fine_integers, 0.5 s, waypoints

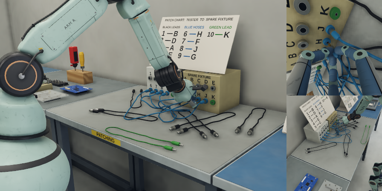R 626 -111 57, 79 17 -58, -61 20 -77, 7, tips 0 -11 146, 11 3 144, -12 3 144. Base. Camera -370 -846 415, 67 69 -26, 71 -70 -4
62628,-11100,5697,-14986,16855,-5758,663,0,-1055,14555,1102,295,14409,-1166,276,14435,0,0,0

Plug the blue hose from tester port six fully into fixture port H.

63401,-10831,5562,-15036,16740,-5751,0,0,-963,14523,-154,99,13783,120,108,13808,4,0,0
